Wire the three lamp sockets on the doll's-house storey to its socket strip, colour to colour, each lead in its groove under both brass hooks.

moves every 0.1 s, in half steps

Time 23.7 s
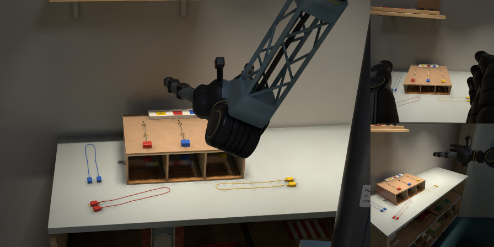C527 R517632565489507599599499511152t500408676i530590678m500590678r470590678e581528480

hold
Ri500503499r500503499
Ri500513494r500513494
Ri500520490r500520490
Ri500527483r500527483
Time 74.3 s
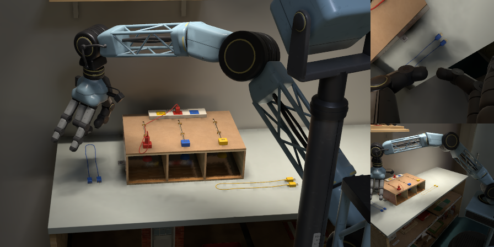C527 R436704642494600507445503417014t500480658i530616665m500517660r470625657e539621579

R477548492490574503500e482536524
R498570498494580503500e494520518
R510590501496576504500i500505496e501512514
R516604499496564504500i500505496e513518529
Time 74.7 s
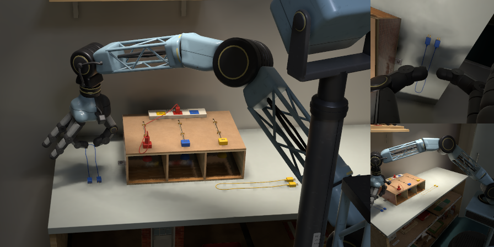C527 R434717640496600504409498458014t500480658i530619662m500517660r470625657e536626582

R520604504498544504500i500505496e524528544
R518594504498522502500i500504496e524534548
R510570499e515528534
R504536498i500503497
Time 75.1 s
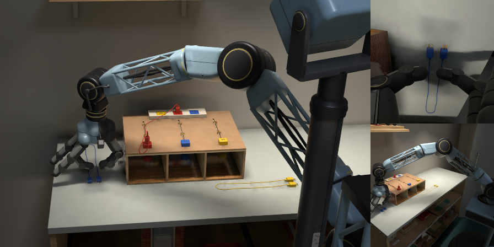C527 R437738641496600504403496477014t500480658i530621660m500517660r470625657e540633591

hold
hold
Ri500504496
R502506500500500502500i500504496
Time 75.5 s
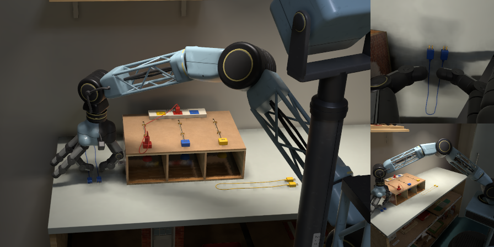C527 R437738641495600504403496477014t500480658i530622659m500517660r470625657e540633591

R506518499502504502500
R508526497502504502500i500503497
R507522491500504502500
R505512488
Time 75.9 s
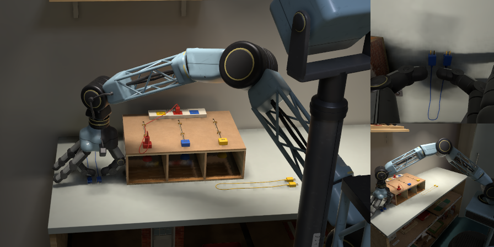C527 R438742640494600504402495479014t500480658i530621660m500517660r470625657e541633591

R505504484
R505500486
Rt500501500i500503497
R502500498
Rt500501500m500499500
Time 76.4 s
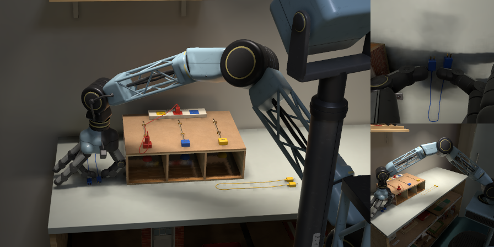C527 R439742638494600504402495479013t500481658i530620661m500517660r470625657e541631591

Rt500504500i500504496m500495500
Rt500504500
Rt500504500m500495500
Rt500499500m500498499
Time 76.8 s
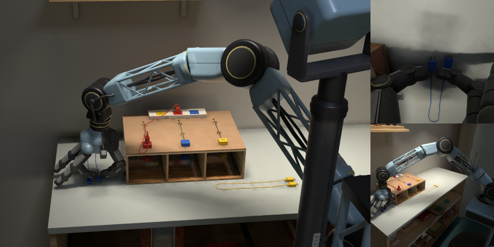C527 R439742638494600504402495479008t500484658i530620661m500515661r470625657e542631591

Rt500501499i500502498m500496497r500497503
Ri500499501r500494506
R500496500t500502498i500497502m500496498r500492507
R500490500t500502499i500497502r500493506
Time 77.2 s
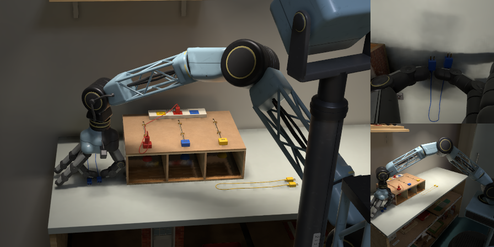C527 R439742638494600504402495479007t500483658i530618663m500514660r470621660e542631591

R500484500i500497502r500495504
R500480500i500494504
R502476500
R502472500i500494504r500499501
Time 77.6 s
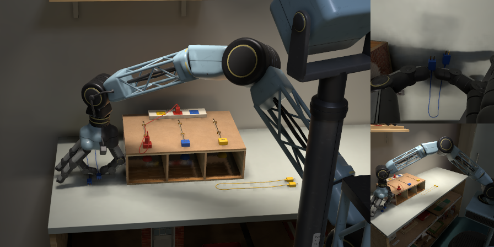C527 R439739638494600504402495479007t500483658i530611667m500513660r470615665e542630590

R502480500i500495503m500497499
R500492500
Rt500503499i500497502
hold
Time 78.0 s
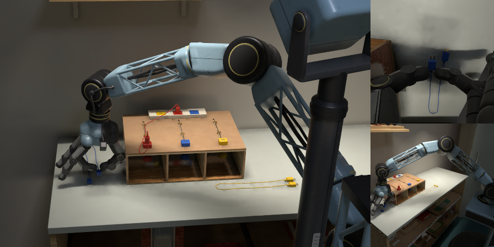C527 R439736638494600504402495479007t500483658i530607670m500513660r470613666e543629589

R500498496
R501490468500498500500
R502480434502496500500
R517468405504486498500
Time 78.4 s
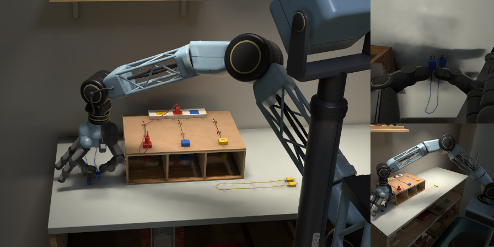C527 R439734631494600504403495478007t500484658i530606671m500514660r470613667e544625587

R540460399509474495500
R574458419515460491500
R604458445519450488500
R622462465519444486500
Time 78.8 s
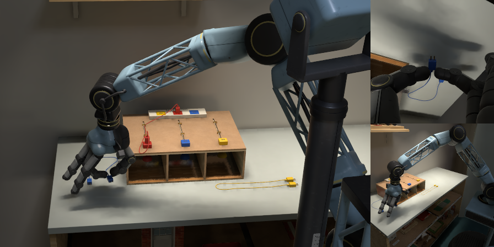C527 R450728616496599512409501458007t500484658i530606671m500514660r470613667e555608575

R625464472518444484500
R625466474512446481500
R627470478504448476500
R628476484498450474500
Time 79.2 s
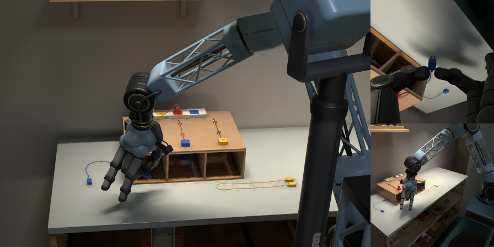C527 R478720610501598522437518425007t500484658i530606671m500514660r470613667e573594562

R628480486493454471500
R628480486489456469500
R628482486487458467500
R628482488487458467500
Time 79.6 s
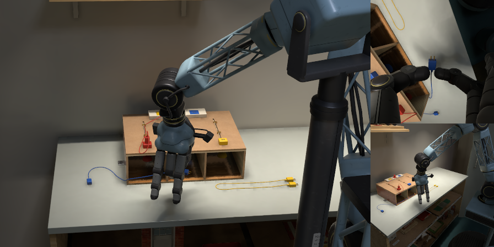C527 R505716606514597519468523408007t500484658i530606671m500514660r470613667e585587554

R626482488487458467500
R612486486488464473500
R590492484492472479500
R574496483493478487500
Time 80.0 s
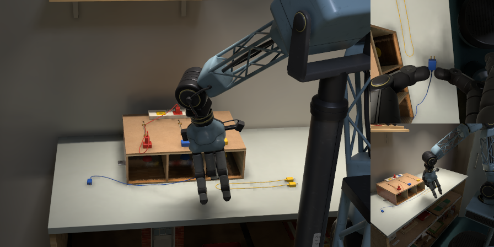C527 R528713603526595518497519402007t500484658i530606671m500514660r470613667e592583543

R562498484493482491500
R539498488494488495500
R514498495498496498500
hold
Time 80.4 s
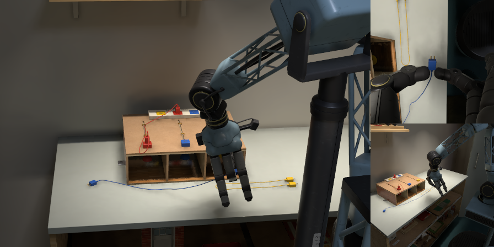C527 R536713601528594517507516402007t500484658i530606671m500514660r470613667e595581535

hold
hold
hold
hold
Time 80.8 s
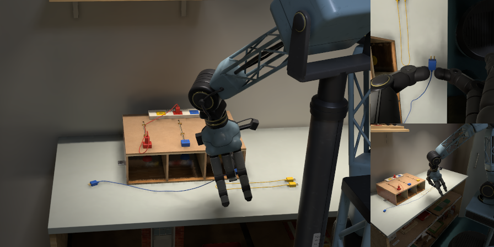C527 R536713601528594517506516402007t500484658i530606671m500514660r470613667e594581535

hold
hold
R487496515494476497500
R473492530486452497500
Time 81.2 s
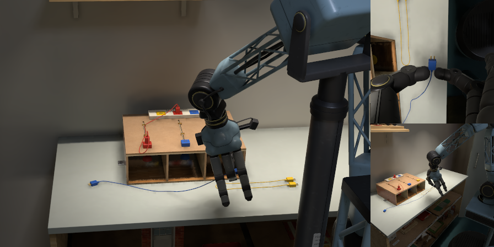C527 R535712602528594518512515402007t500484658i530606671m500514660r470613667e594581536

R460490542480432494500
R455488548480422494500
R453486550480418494500
R453486552480418494500
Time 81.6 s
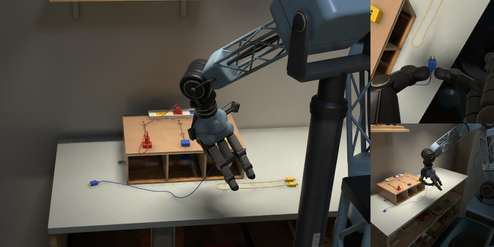C527 R527710611523596517560500420007t500484658i530606671m500514660r470613667e596584548

R449488551482418494500e516530582
R447492553482416496500e518536588
R444496557484416499500
R444498557486418501500
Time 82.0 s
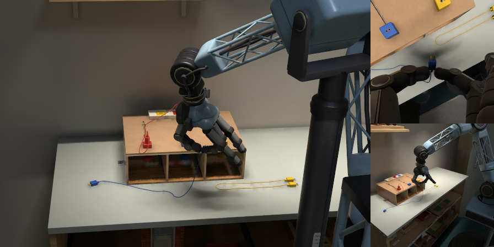C527 R517708621517597516592490462007t500484658i530606671m500514660r470613667e599592566

R449500551490426501500
R458500542492438501500
R474500524496462502500
hold
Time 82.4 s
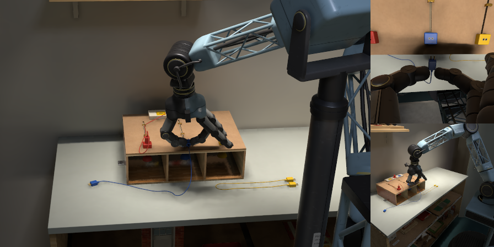C527 R506709631510598514599489512007t500484658i530606671m500514660r470613667e600600580

R500498500
hold
hold
hold
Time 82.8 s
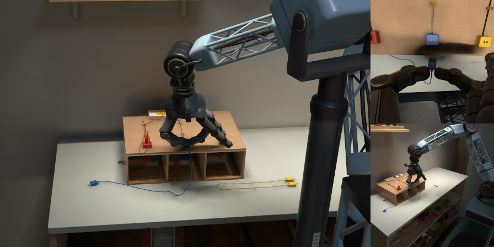C527 R506708631509598515599489513007t500484658i530606671m500514660r470613667e601600580

R499512506484504495500
R497524514471506487500
R494534522463506485500
R497528516465506485500
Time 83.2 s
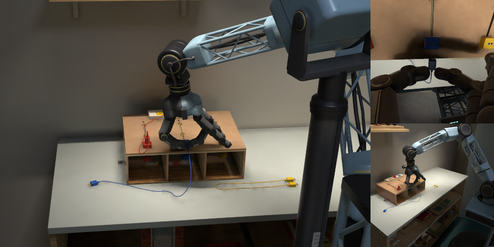C527 R506712633516599499598484512007t500484658i530606671m500514660r470613667e597609591

R499518512477504490500
R499508512
R499500506
R500498504
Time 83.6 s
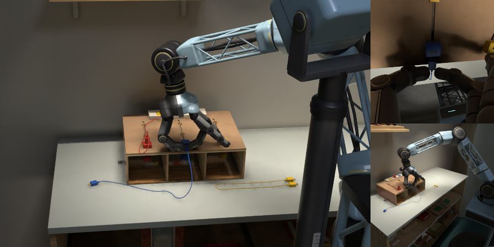C527 R506714635520597488597481512007t500484658i530606671m500514660r470613667e593615597

R499496506504500504500
R500490504505500507500
R500488502505498509500
R500490504505498509500
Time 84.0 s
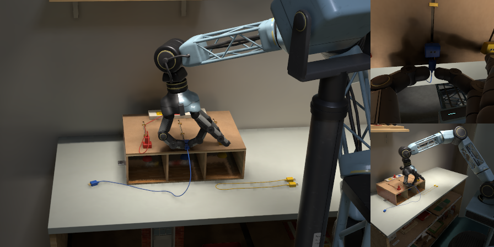C527 R506713635518598491598484512007t500484658i530606671m500514660r470613667e595614596

R499492506505500509500
R501490506505500509500
R499492506505498509500
R501492506505498509500
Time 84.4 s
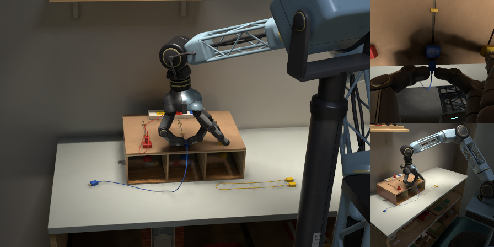C527 R505711637511599495599490512007t500484658i530606671m500514660r470613667e599611594

R501494508505500509500
R501494508505500509500
R501494508505500507500
R501494508505500509500
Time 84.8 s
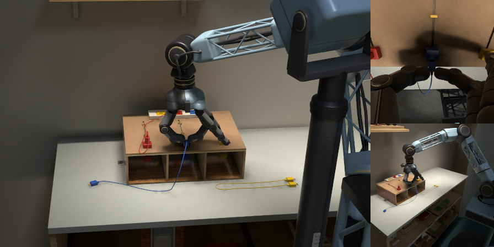C527 R505710639505600499599495512007t500484658i530606671m500514660r470613667e602610592

R502496504503500508500
R504498502501500508500
R502494498
R500490496500500504500
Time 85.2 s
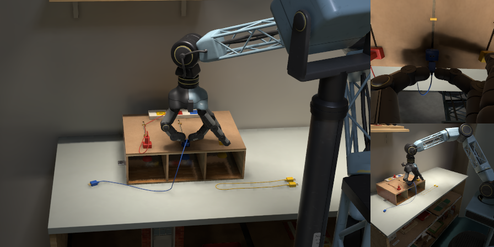C527 R505709639500600500599500512007t500484658i530606671m500514660r470613667e605609591

R500484496
R502484496
R500490498
hold
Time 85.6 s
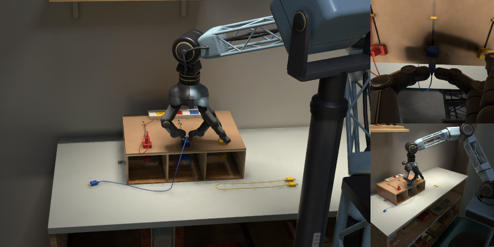C527 R506707638499600500599501512007t500484658i530606671m500514660r470613667e606607589

hold
R499502508500500498500
R499502516
R498502520
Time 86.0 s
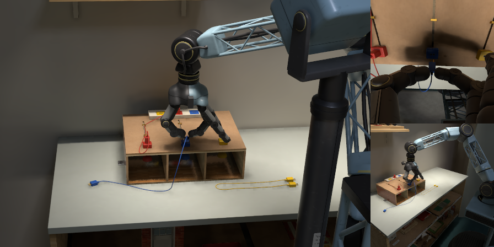C527 R505707640500600500599500512007t500484658i530606671m500514660r470613667e605608591

R499502516
R499502508
hold
R500502500
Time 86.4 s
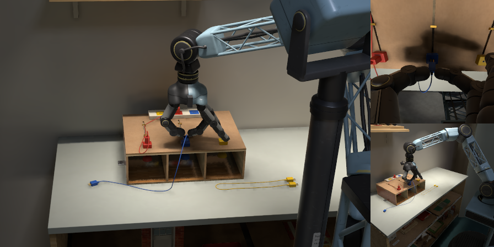C527 R505707642500600500599500512007t500484658i530606671m500514660r470613667e605610592

R500504498
hold
R502504500
hold
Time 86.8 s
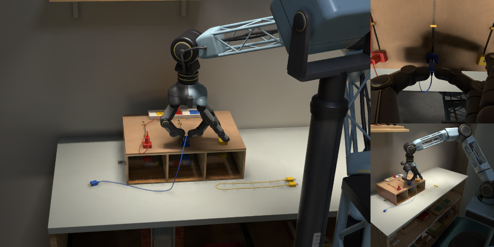C527 R505708642500600500599500512007t500484658i530606671m500514660r470613667e605610592

R500504502
hold
R500502502
Rt500502498m500497499
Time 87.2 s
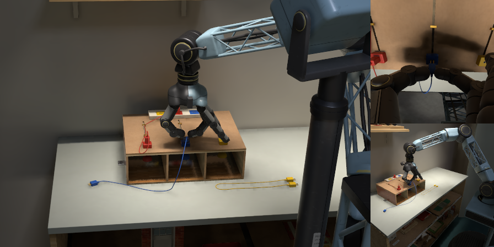C527 R505708642500600500599500512007t500484658i530606671m500514660r470613667e605610592

Ri500502499m500498499r500502499
Ri500503498r500502498
Ri500503498r500502498
R500498504502498500500m500497499r500500499
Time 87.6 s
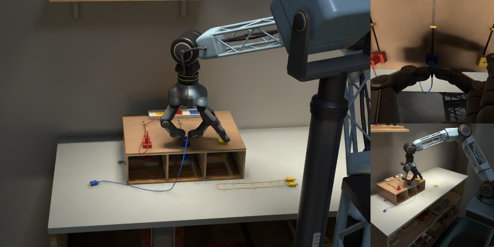C527 R505708642500600500599500512007t500484657i530608670m500514660r470614665e605610592

R497498506506498501500i500502499r500497502
R497498506508500501500r500496503
R499500506508500501500
R499500508506500501500i500501499
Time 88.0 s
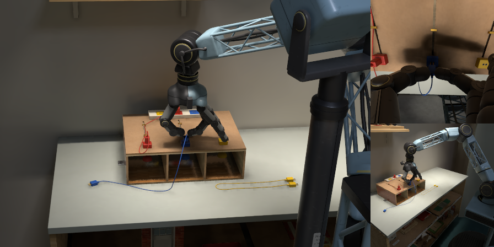C527 R505708643500600504599500513007t500484657i530610668m500514661r470612667e605609591

R499500508506500501500
R499500508508500503500
R499502506508500503500
R499502508508500501500
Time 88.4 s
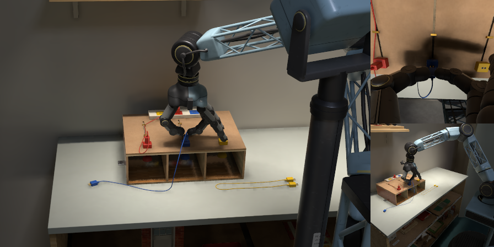C527 R504708645499600509599500513007t500484657i530611668m500514661r470611668e605607589

R499504508506500501500
R500504504504500500500
R502504500
hold
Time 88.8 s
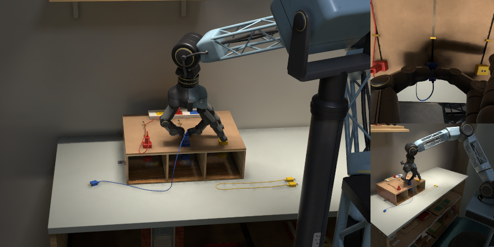C527 R504709646499599512599500513004t500485656i530611668m500512660r470611668e605607589

Rt500501501i500499500m500498499
R500500500m500498499
Rt500501501i500514489m500498500r500514489
Rt500504501m500496501
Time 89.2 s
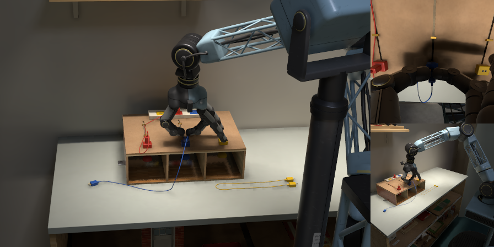C527 R504709646499599512599500513001t500486657i530613666m500510659r470614666e605607589

hold
Rt500504500
Rt500501499i500501500m500497498r500500499
Rt500502499i500495505m500496498r500495504
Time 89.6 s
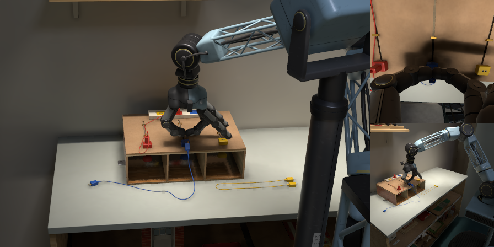C527 R504709646499599512599500513000t500488658i530625657m500508661r470624658e605607589

Ri500493506r500493506
Rt500502499
Ri500496503r500493505
Ri500495503r500494504
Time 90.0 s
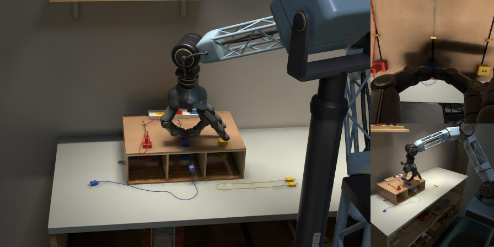C527 R504709646499599512599500513000t500488658i530617663m500508660r470616664e605607589

Ri500495504r500495503
Ri500495504r500497502
Rt500501499m500497498
Ri500499501
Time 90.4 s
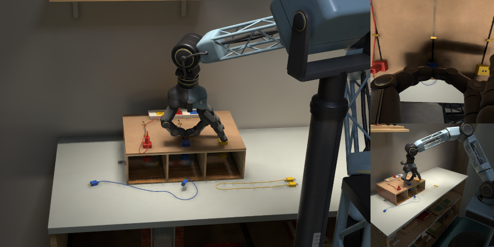C527 R504709646499599512599500513000t500488658i530612667m500508660r470611667e605607589

Ri500501499
hold
Ri500501499
Rt500501499i500499500
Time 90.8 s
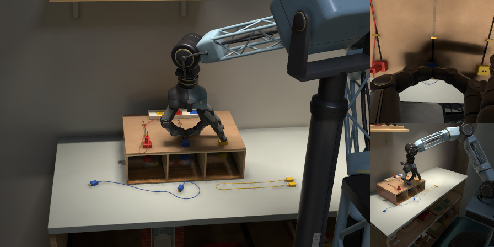C527 R504709646499599512599500513000t500488658i530612667m500508660r470611667e605607589

Ri500498501
Rm500498499
hold
hold
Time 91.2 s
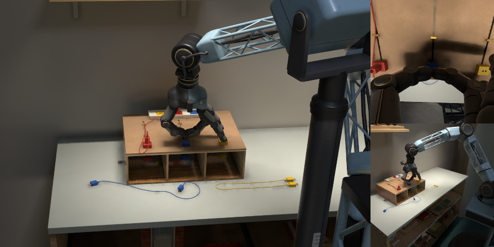C527 R504709646499599512599500513000t500488658i530611667m500508660r470611667e605607589

hold
hold
Rt500501499
hold
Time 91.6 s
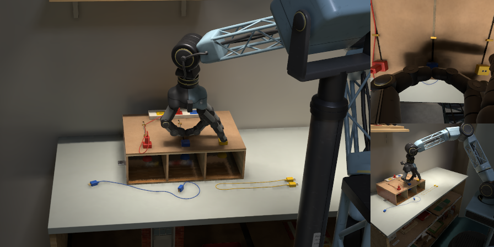C527 R504709646499599512599500513000t500488658i530611667m500508660r470611667e605607589

hold
hold
hold
hold
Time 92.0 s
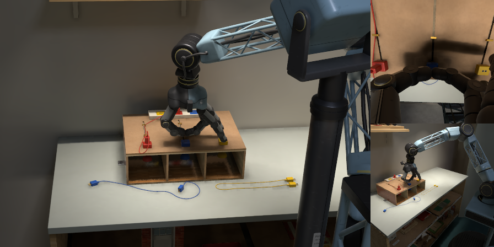C527 R504709646499599512599500513000t500488658i530611667m500508660r470611667e605607589

hold
hold
Rt500501499
hold
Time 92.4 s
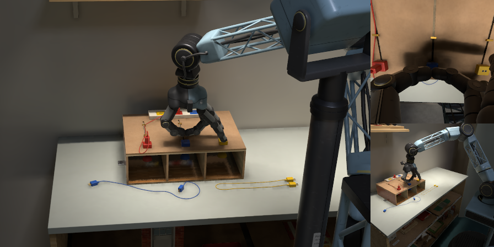C527 R504709646499599512599500513000t500488658i530611667m500508660r470611667e605607589

hold
hold
hold
hold
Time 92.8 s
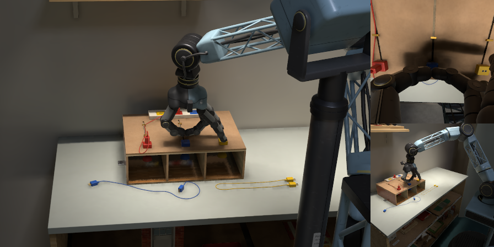C527 R504709646499599512599500513000t500487657i530611667m500508660r470611667e605607589

hold
hold
hold
R499496466504510496500m500499498
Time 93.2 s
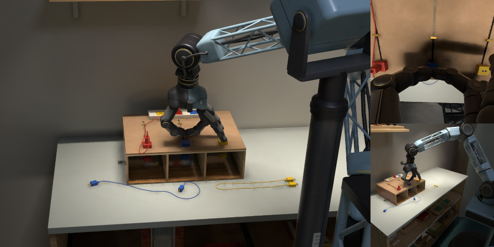C527 R504709646499599512599500513000t500487657i530611667m500508660r470611667e605607589

R498494432509522495500t500498500i500504497m500503499r500505497
R493494399515532491500t500494500i500511492m500508500r500511492
R492506395517538490500t500492501i500512491m500510501r500512490
R488536413517538492500i500510492r500509493
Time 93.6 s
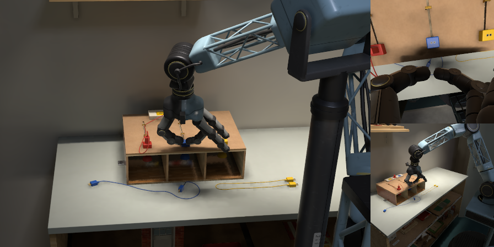C527 R504709629507598521600495492008t500483658i530620661m500514660r470620661e598597575

R486562434517536492500t500496500
R486588460515534493500i500502498
R480602476515530493500
R481602488514526495500t500501501m500499500
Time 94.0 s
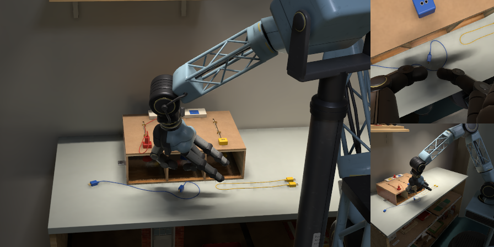C527 R501725620518594529594492467015t500480657i530624657m500518660r470625657e583598575

R483592492512522497500
R489558493508514499500t500501500
R496524498504506498500
R500502500
